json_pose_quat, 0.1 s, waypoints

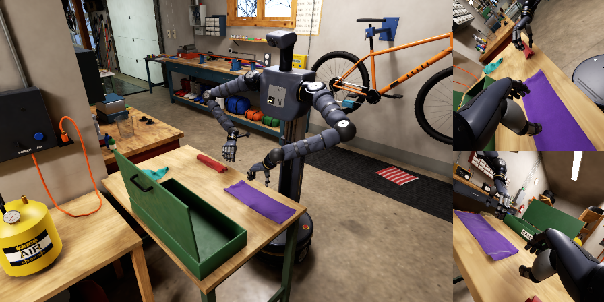R 380 -101 107, 41 44 -80, 70 41 59, 35, tips 14 21 124, 21 72 125, 4 72 125, -13 73 122, -27 75 109. L 456 185 127, 0 -1 -100, 0 100 -1, 72, tips 15 -3 124, 21 -90 125, 4 -90 125, -12 -91 122, -27 -91 109. Base. Camera 1371 953 926, -59 -66 -46, -74 68 -2
{"right": {"position": [0.380, -0.101, 0.107], "rotation": [0.080, 0.446, 0.837, 0.308], "gripper": 0.035, "thumb": [0.014, 0.021, 0.124], "index": [0.021, 0.072, 0.125], "middle": [0.004, 0.072, 0.125], "ring": [-0.013, 0.073, 0.122], "little": [-0.027, 0.075, 0.109]}, "left": {"position": [0.456, 0.185, 0.127], "rotation": [0.000, -0.002, 1.000, -0.007], "gripper": 0.072, "thumb": [0.015, -0.003, 0.124], "index": [0.021, -0.090, 0.125], "middle": [0.004, -0.090, 0.125], "ring": [-0.012, -0.091, 0.122], "little": [-0.027, -0.091, 0.109]}, "base": [0.000, 0.000, 0.000]}

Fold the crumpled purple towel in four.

{"right": {"position": [0.381, -0.101, 0.074], "rotation": [0.081, 0.448, 0.836, 0.307], "gripper": 0.036, "thumb": [0.015, 0.022, 0.124], "index": [0.021, 0.071, 0.125], "middle": [0.004, 0.071, 0.125], "little": [-0.028, 0.074, 0.109]}, "left": {"position": [0.456, 0.185, 0.094], "ring": [-0.012, -0.090, 0.122], "little": [-0.027, -0.092, 0.108]}}
